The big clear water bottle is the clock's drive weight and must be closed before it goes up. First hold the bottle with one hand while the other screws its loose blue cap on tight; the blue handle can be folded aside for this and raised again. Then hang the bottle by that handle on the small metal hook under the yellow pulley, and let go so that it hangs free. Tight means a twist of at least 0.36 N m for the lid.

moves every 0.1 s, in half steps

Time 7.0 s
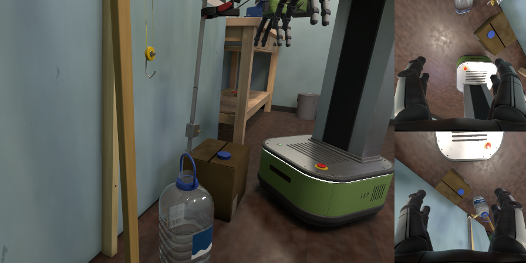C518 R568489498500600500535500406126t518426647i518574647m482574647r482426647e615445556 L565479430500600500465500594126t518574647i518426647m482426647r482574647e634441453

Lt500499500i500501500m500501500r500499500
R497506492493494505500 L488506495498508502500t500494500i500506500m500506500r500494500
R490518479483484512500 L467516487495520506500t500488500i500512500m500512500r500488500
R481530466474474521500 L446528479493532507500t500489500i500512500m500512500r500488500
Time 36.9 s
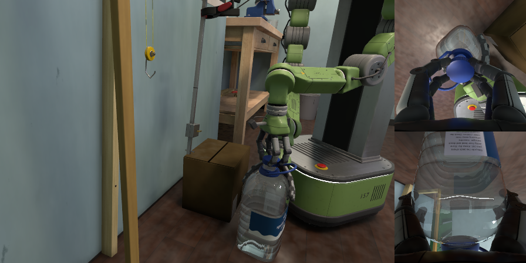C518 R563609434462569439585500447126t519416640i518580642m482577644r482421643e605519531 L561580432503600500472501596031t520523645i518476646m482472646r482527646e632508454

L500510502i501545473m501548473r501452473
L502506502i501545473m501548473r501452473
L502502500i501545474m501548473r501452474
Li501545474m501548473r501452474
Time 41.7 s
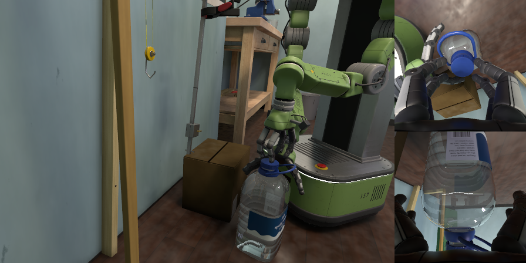C518 R567604439456569443579500439126t519400628i518600630m482599631r482402631e607520537 L564575430499600504422502438051t518533646i518467646m482467646r482533646e636515454

R534440540498514502500m500506496 L524492482502406500500m500500501e522504504
R534428540 L524494482504406500500
R538424540500502500500r500497498 L522492482504406498500
R544424539500502500500 L524492482506406499500
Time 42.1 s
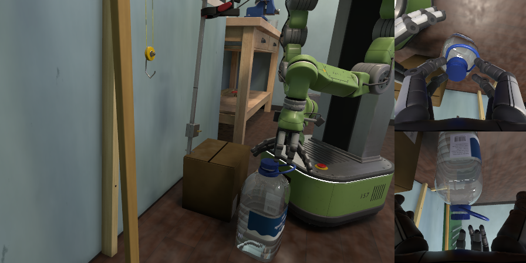C518 R575589448453569445576500435126t519399627i518602629m482602628r482399630e611519552 L568573426496600505481504402051t518533647i518467646m482467647r482533646e640515455

R559432536e498494558 L524492482506406499500
R573442535e489496551 L524492482506406499500
R583450536 L524492482506406497500
R585454537 L522492482506408497500
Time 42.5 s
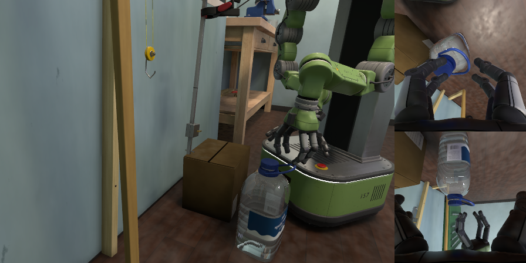C518 R591576456453569445576500435126t519399627i518603629m482602628r482398629e608517563 L573572422493600506549509413051t518533647i518467646m482467647r482533647e644513457

R573462529 L520494486506422499500
R558472522 L515496489506440499500
R533486513 L509496493502466498500
R512496505
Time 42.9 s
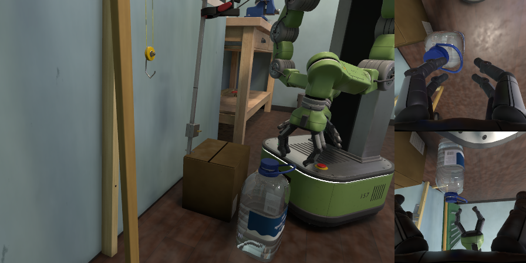C518 R600571460453568445576500435126t519399627i518603629m482603628r482398629e604516566 L576571420492599507577511437051t518533647i518467646m482467647r482533647e646512458

hold
hold
L500500500500500500500
L500502502t500497500i500502501m500503500r500497500
L498516502500498500500t500495500i500504501m500505500r500495500
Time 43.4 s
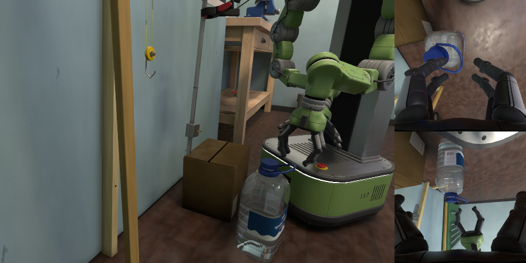C518 R601571460453569445576500435126t519399627i518603629m482603628r482398629e604516566 L576571420492599506577511438049t518532647i518467647m482468647r482531647e646512458

L498530504t500495500m500506500
L498536504500496500500t500495500i500505500m500506500r500495500
L498536504500496502500t500495500i500506500m500506500r500495500
L498536504500496502500t500495500i500506500m500506500r500495500
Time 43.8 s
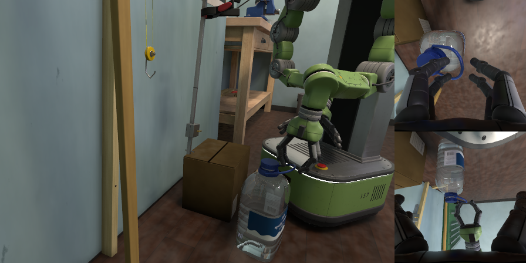C518 R601571460453569445576500435126t519399627i518603629m482603628r482398629e604516566 L575579421491599507579511440036t518525647i518473647m482476647r482525647e646513458

L496534504500496500500t500495500i500506500m500506500r500495500
L498520504t500495500i500506500m500506500r500495500
L500506502t500495500i500506500m500506500r500495500
Lt500495500i500506500m500506500r500495500
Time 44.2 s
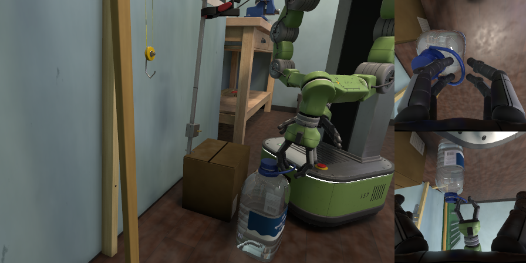C518 R600571460453569445576500435126t519399627i518603629m482603628r482398629e604516566 L575583421492599506580511441023t518519647i518480647m482482647r482520647e645514457

Lt500495500i500506500m500506500r500495500
Lt500495500i500506500m500506500r500495500
Lt500495500i500506500m500506500r500495500
Lt500495500i500506500m500506500r500495500
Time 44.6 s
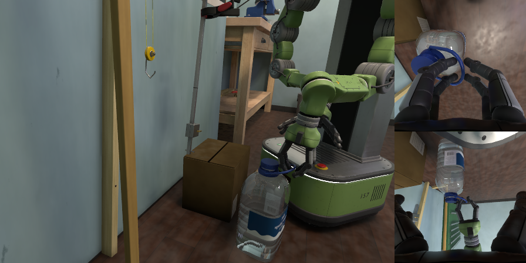C518 R600571460453569445576500435126t519399627i518603629m482603628r482398629e604516566 L575583421491599506580511441010t518513647i518487647m482489647r482514647e645514457

Lt500495500i500506500m500506500r500495500
Lt500495500i500506500m500506500r500495500
Lt500495500i500506500r500495500
Lt500495500r500495500
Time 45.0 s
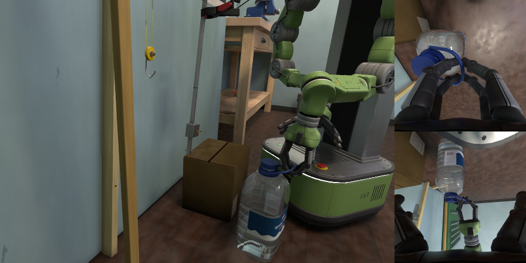C518 R601571460453569445576500435126t519399627i518603629m482603628r482398629e604516566 L575583421491599506580511441000t518507647i518493647m482495647r482509647e645514457

Li500503499r500495500
Lt500495498i500508497m500507497r500494498
L498496502500500502500i500507497m500506497
L487480511505500509500
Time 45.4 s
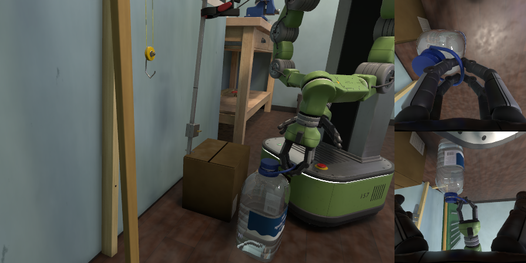C518 R600571460453569445576500435126t519399627i518603629m482603628r482398629e604516566 L574583421490599507580512441000t518506647i518494647m482495647r482507647e645514458

L476464520511500515500i500507497m500506497
L467460525512500517500t500495498m500506497r500494497
L463464526514500518500i500508497
L461472528514500518500
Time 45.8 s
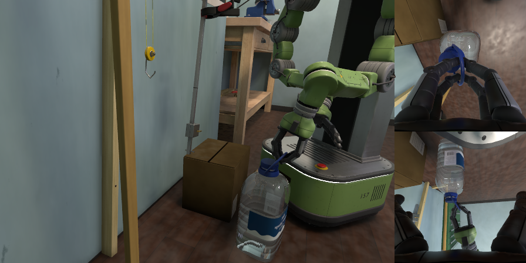C518 R601571460453569445576500435126t519399627i518603629m482603628r482398629e604516566 L567575427478596516577527443000t518506647i518494647m482495647r482507647e646513458

L461476530512500517500t500496498i500507497
L465478527511500513500r500495498
L472478521509500511500i500506497
L483470512t500496498i500507497m500508497
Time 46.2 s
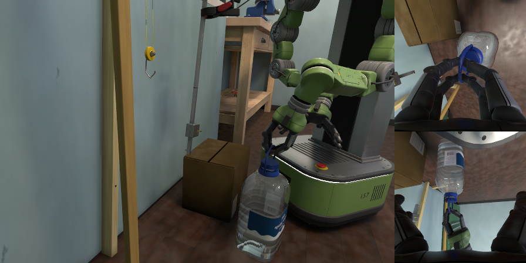C518 R600572460453569445576500435126t519399627i518603629m482603628r482398629e604516566 L560571432470593523574538445000t518507647i518495647m482497646r482507647e645513457

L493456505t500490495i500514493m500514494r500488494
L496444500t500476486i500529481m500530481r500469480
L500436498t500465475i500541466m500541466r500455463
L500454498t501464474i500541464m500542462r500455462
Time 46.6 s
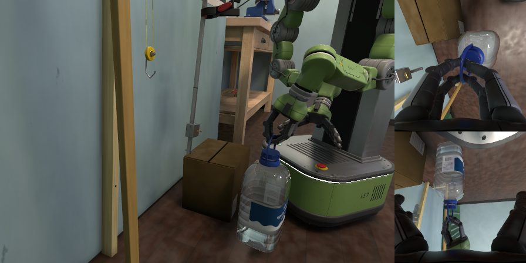C518 R600571460453569445576500435126t519399627i518603629m482603628r482398629e604516566 L559561432469592522574539445000t518506647i518499645m482501645r482507647e645511457

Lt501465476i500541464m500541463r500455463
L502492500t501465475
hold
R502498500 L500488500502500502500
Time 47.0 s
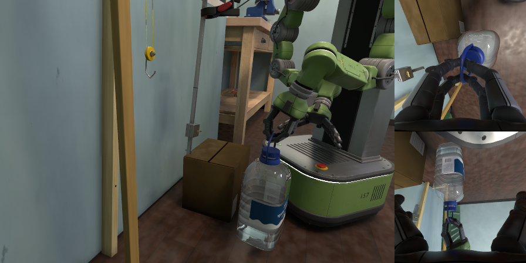C518 R600571460453569445576500435126t519399627i518603629m482603628r482398629e604516566 L559560433469592523574539445000t518507647i518499645m482500645r482509647e645511457

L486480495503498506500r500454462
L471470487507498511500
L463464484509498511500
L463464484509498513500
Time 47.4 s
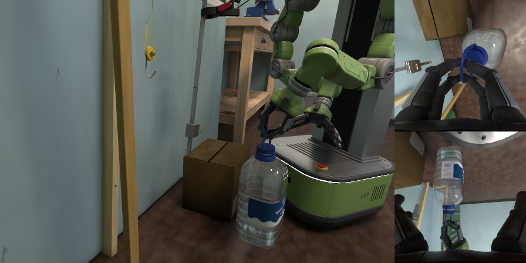C518 R601571460453569445576500435126t519399627i518603629m482603628r482398629e604516566 L553556430462588527572547448000t518507647i518499645m482500645r482509647e641510455

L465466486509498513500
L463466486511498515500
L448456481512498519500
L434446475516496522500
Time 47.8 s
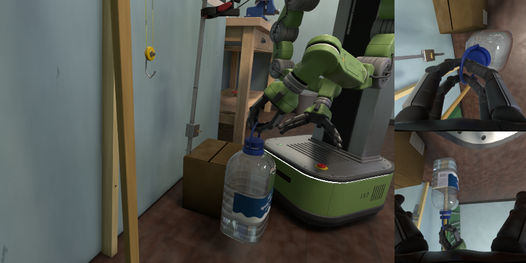C518 R601571460453569445576500435126t519399627i518603629m482603628r482398629e604516566 L542549427451580534566560454000t518507647i518499645m482500645r482509647e636510451

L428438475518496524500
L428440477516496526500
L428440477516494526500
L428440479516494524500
